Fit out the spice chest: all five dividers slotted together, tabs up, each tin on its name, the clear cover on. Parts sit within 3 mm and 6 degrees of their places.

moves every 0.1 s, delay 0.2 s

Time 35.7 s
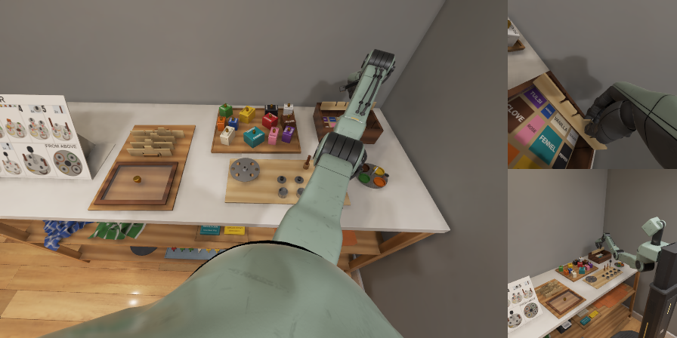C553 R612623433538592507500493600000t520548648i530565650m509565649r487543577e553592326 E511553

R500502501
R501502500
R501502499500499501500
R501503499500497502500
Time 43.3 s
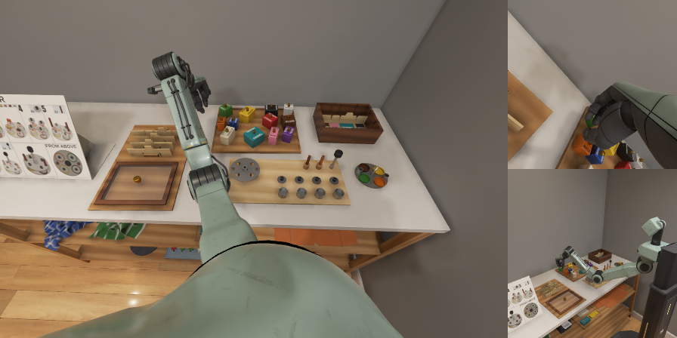C553 R442623419521598507496494600016t519539648i531573650m508574650r487548579e466616320 E511553

R440500483
R441501484500499501500
R448511486500500502500
R459522489500500502500
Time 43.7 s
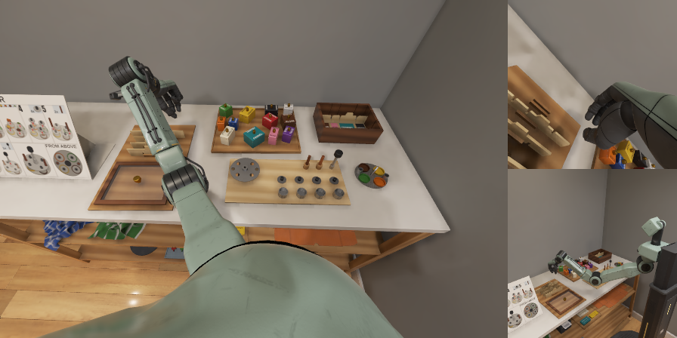C553 R415624411519598507495494600016t519539648i531573650m508574650r487548579e452611316 E511553

R476527494
R493525498
R501516500
hold
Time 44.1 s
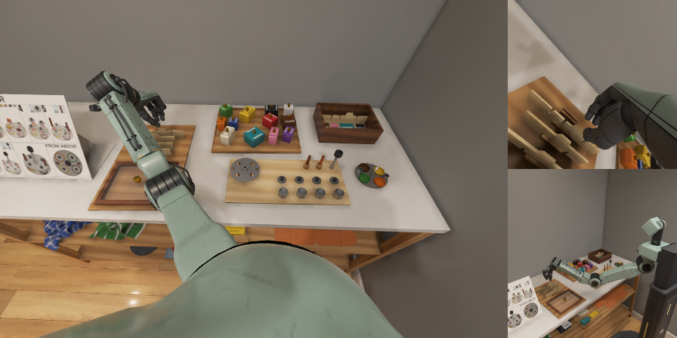C553 R403634408518598507495494600016t519539648i531573650m508574650r487548579e448612312 E511553

R501500500
hold
R500501500t500501500i500498500m500498500
R500506499t500504500i500495500m500495500
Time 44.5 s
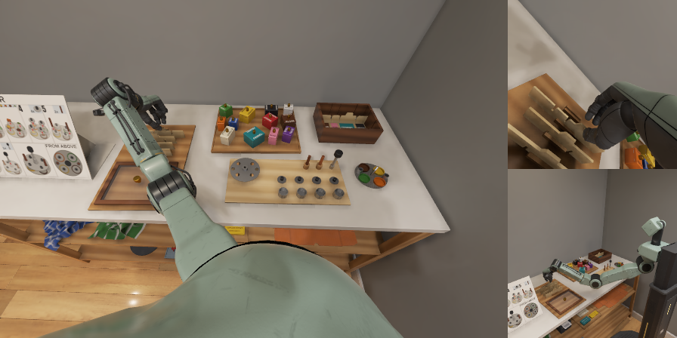C553 R403636408517598507495494600015t519539648i531573650m508574650r487548579e448613311 E511553

R499513498500499500500t500504500i500495500m500495500
R499514499t500504500i500495500m500494500
R500511499t500504500i500494500m500494500
R500506500t500504500i500494500m500494500
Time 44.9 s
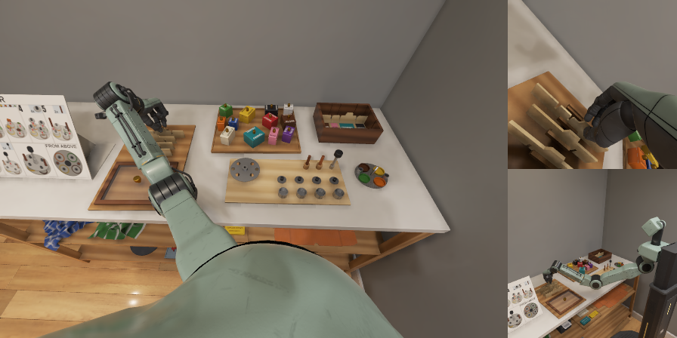C553 R403641408517598507494494600005t520543648i531567650m508567650r487548579e449615310 E511553

Rt500504500
Rt501508498i499496498m500497498
Rt502518493i498491496m499493495r500501497
Rt503527488i497487494m499488493r500500496
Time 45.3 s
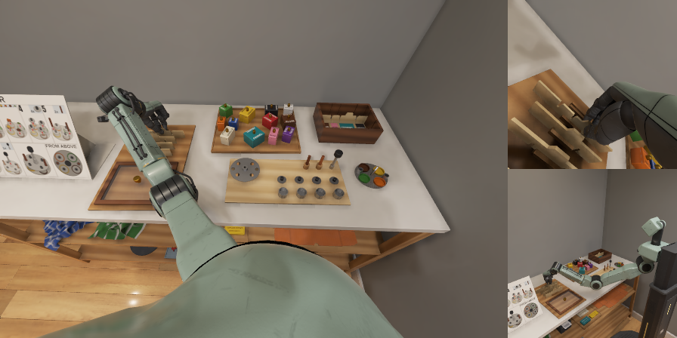C553 R403642408517598507494494600001t520544649i531565651m508564650r487548579e449616310 E511553

hold
Rt503526489i496485494m499487493r500500497
Rr500500497
Rm499487494r500500497
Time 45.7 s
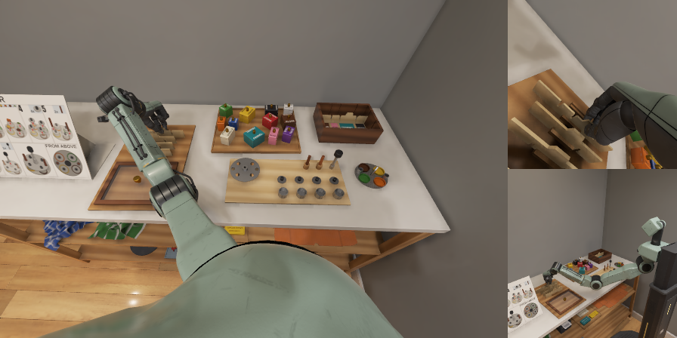C553 R403642408517598507494494600000t520547648i531564650m508563649r487548575e449616310 E511553

Rr500501497
Rr500497502
Rr500498502
Rr500498502
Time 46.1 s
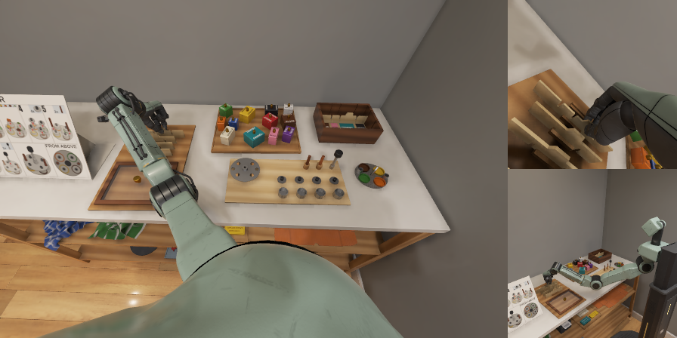C553 R403642408517598507494494600000t519547648i530564650m508563650r487548572e449616310 E511553

Rr500498502
hold
Rr500498502
Rr500498502
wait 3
R501485499
R501468499
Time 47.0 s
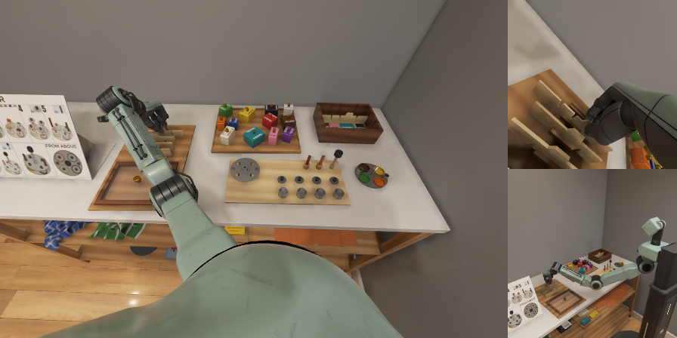C553 R403642408517598507494494600000t519547648i530564650m508563650r487543578e449616310 E511553

R500453500
R502447500499500500500
R515449503
R531460506
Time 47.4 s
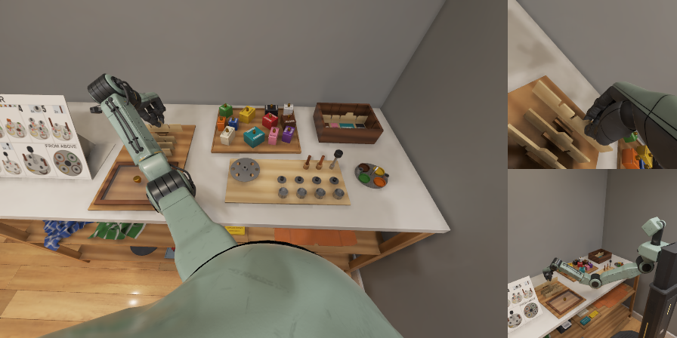C553 R403626408517598507494494600000t519547648i530564650m508563650r487543578e447608314 E511553

R546478509
R556493511
R560501512
R560502512500501500500
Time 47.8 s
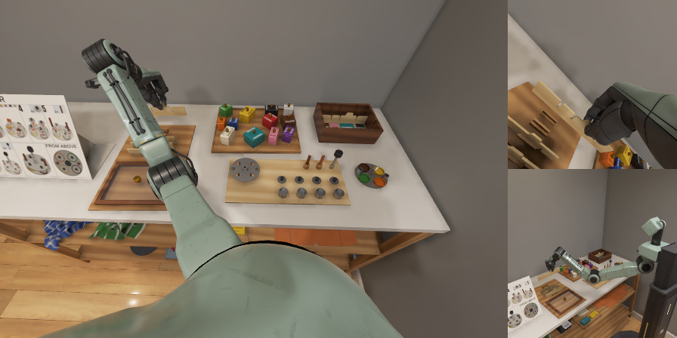C553 R418612411517598507494494600000t519547648i530564650m508563650r487543578e455608319 E511553

R560501512
R560500511
R560500511
R560501511
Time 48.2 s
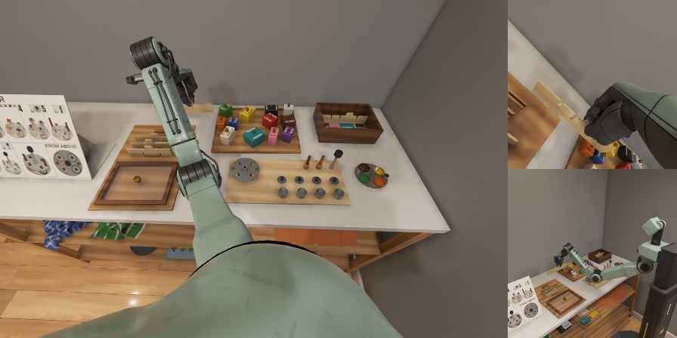C553 R448612416517598507494494600000t519547648i530564650m508563650r487543578e470614323 E511553

R560501510499501499500
R560500509
R560499508500501500500
R560500506
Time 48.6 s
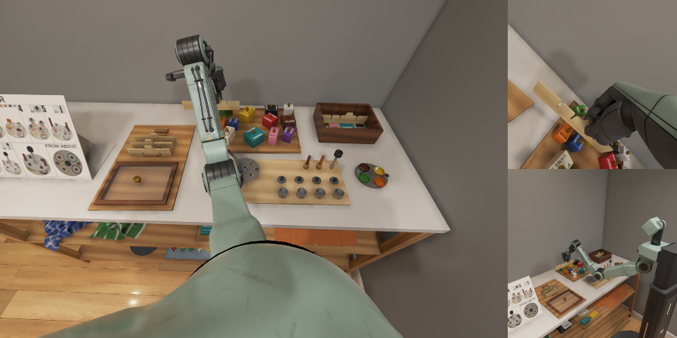C553 R475613421517598506495495600000t519547648i530564650m508563650r487543578e485616327 E511553

R560500505
R561500504
R561500503
R561501502500501500500
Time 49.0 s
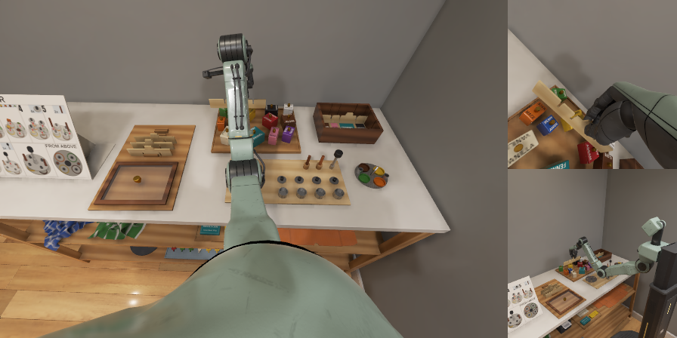C553 R499613423517598506496495600000t519547648i530564650m508563650r487543578e501617328 E511553

R561501501
R560500500
R560500498
R561500497501501499500
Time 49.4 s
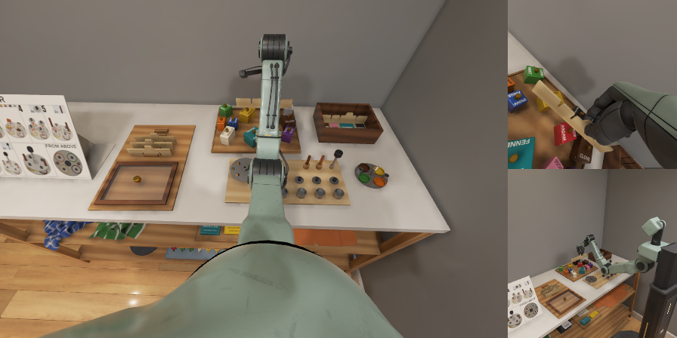C553 R529613424517598506496495600000t519547648i530564650m508563650r487543578e516616328 E511553

R561500496
R560500495
R560500494
R560500493
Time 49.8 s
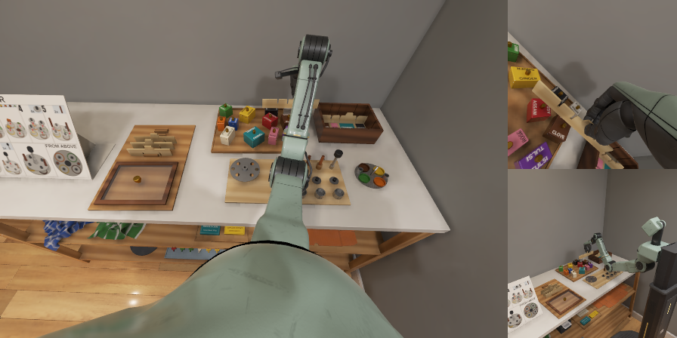C553 R553613422518598506497494600000t519547648i530564650m508563650r487543578e532614326 E511553

R560500493500501500500
R560500493
R560499493
R559500493
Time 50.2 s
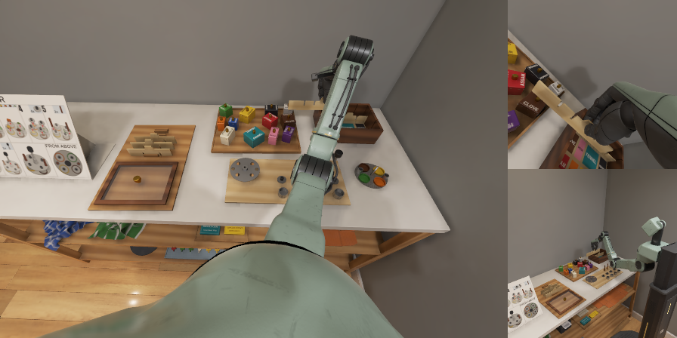C553 R583614419517598506498495600000t519547648i530564650m508563650r487543578e546607323 E511553

R556503493
R549507494
R532514497
R514518499
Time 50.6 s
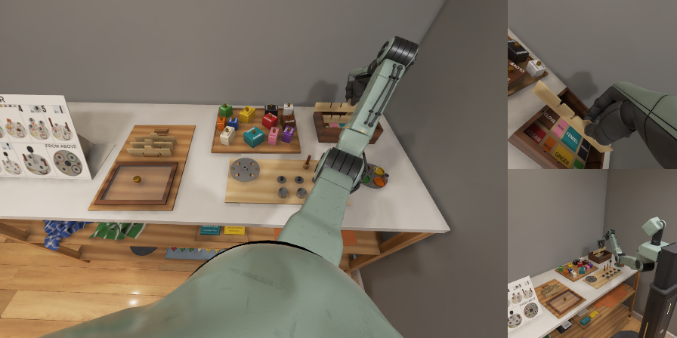C553 R605615416517598505498495600000t519547648i530564650m508563650r487543578e559598320 E511553

R503513500
hold
hold
hold
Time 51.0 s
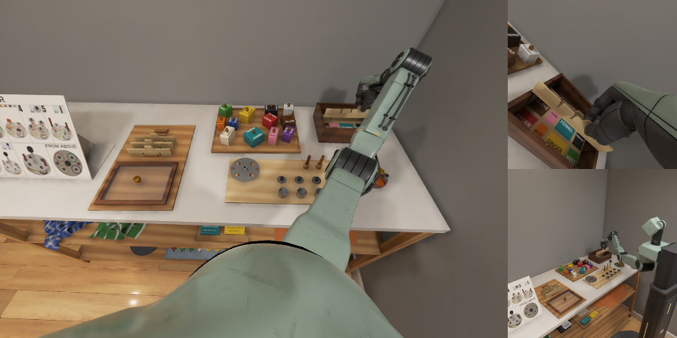C553 R612620415517598506498494600000t519547648i530564650m508563650r487543578e561599318 E511553

R499504500501501499500
R499507499502501497500
R499507499
R499504500501500499500
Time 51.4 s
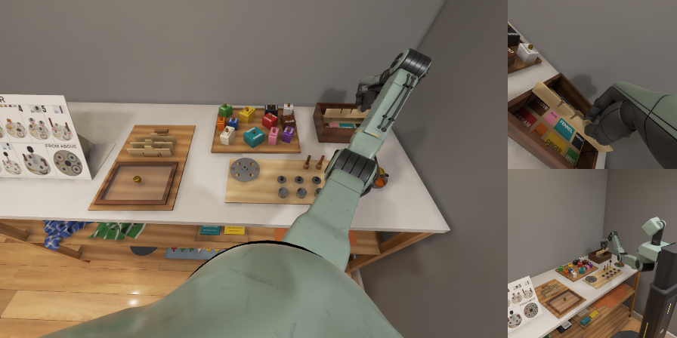C553 R611621415519598507498493600000t519547648i530564650m508563650r487543578e560602317 E511553

hold
R500501502500501500500
R500500503
R500500502500501500500
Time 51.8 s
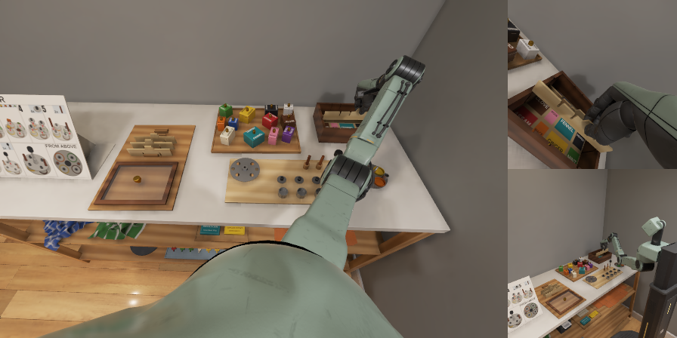C553 R611623415520598508499492600000t519547648i530564650m508563650r487543578e559604317 E511553

R501501501500501501500
hold
R501502499500499501500
R501503499500498501500
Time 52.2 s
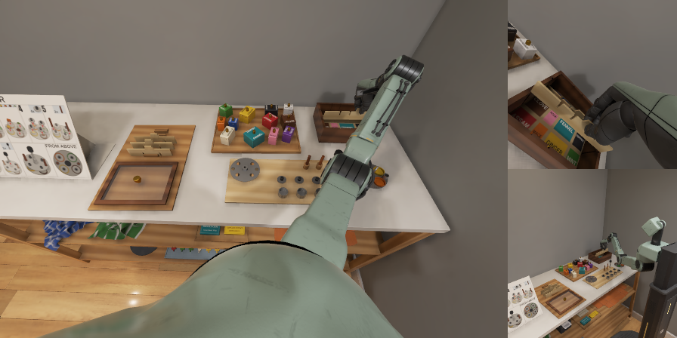C553 R612623416520598508500492600000t519547648i530564650m508563650r487543578e559603317 E511553

R500503499500498501500
R499502499
R499501498500501501500
R499500497500502501500
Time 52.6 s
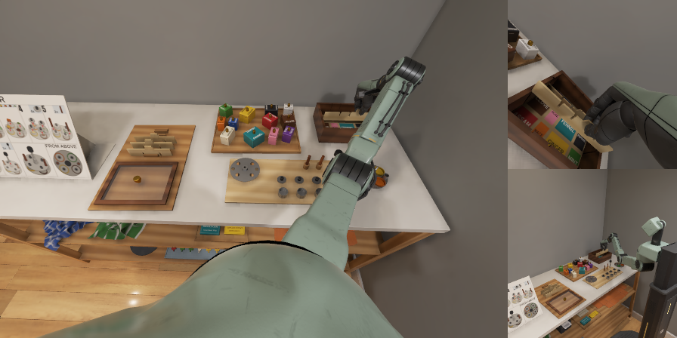C553 R611625416518598508498492600000t519547648i530564650m508563650r487543578e560603317 E511553

R499500497500503500500
R499500497500503500500
hold
R500500500500499500500
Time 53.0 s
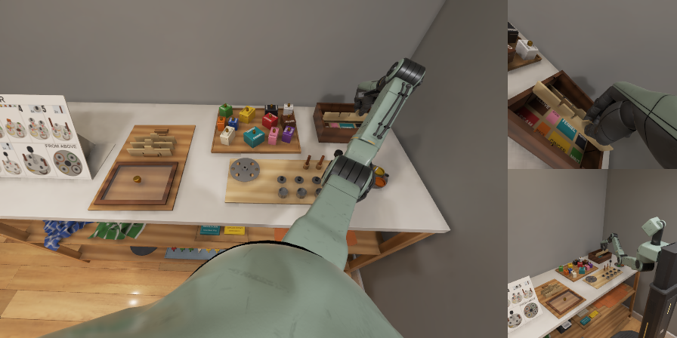C553 R611625415518598508501492600000t519546648i530564650m508563650r487543578e559605316 E511553

R500500502500498500500
R500500503499497500500
R500500504500496500500
R500500504500497501500
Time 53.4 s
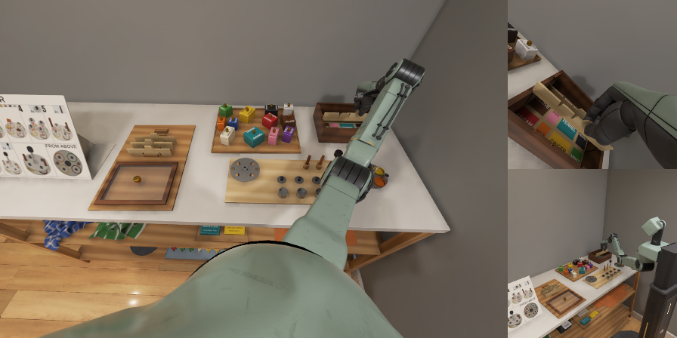C553 R611625415518598508500492600000t519546648i530564650m508563650r487543578e560604317 E511553

R500501502
R500501500
R500502498501501500500
R501503497501502500500
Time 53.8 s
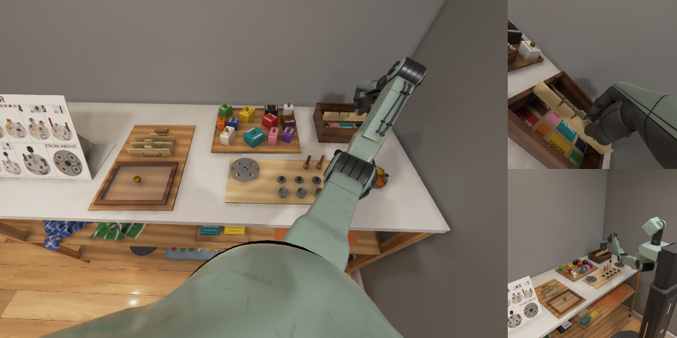C553 R611625416517598508496493600000t519546648i530564650m508563650r487543578e560602317 E511553

hold
hold
hold
R500503500
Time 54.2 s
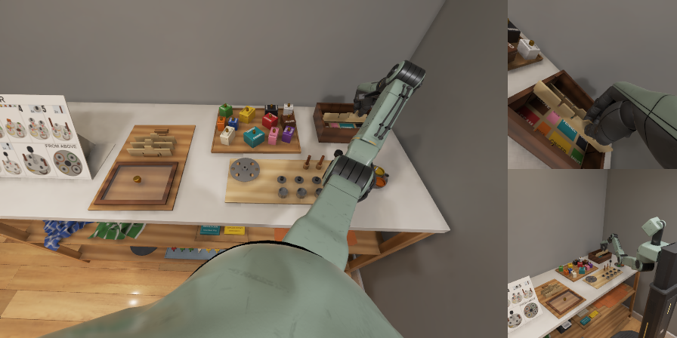C553 R612626416517598509498492600000t519547648i530564650m508563650r487543578e560604316 E511553

R500506500
R500511500
R500515500
R499518500
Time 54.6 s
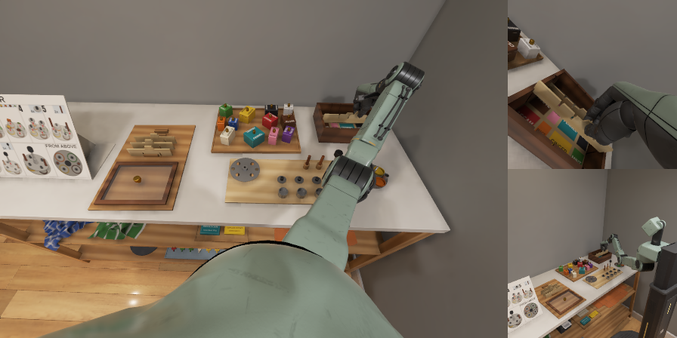C553 R612628416517598509498492600000t519547648i530564650m508563650r487543578e560605316 E511553

R500518500
R500517499
R500515500
R500513500
